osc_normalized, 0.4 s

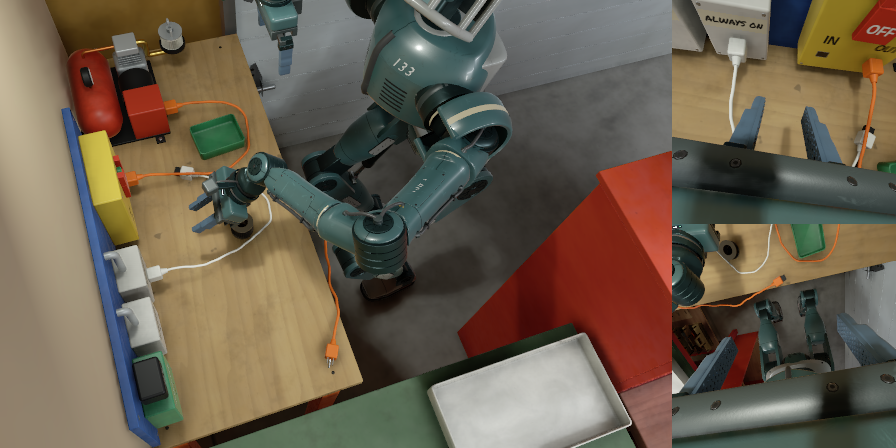R 351 -34 1180, 0 0 -100, 0 -100 0, 110. L 564 121 888, 70 -9 -71, -14 -99 -1, 41. Base. Camera 612 732 2099, -24 -38 -90, -93 35 10

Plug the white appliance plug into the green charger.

[0.000, 0.000, 0.000, 0.000, 0.000, 0.000, -1.00, -0.361, -0.443, -0.044, -0.003, 0.004, -0.186, 0.25, 0.000, 0.000, 0.000]
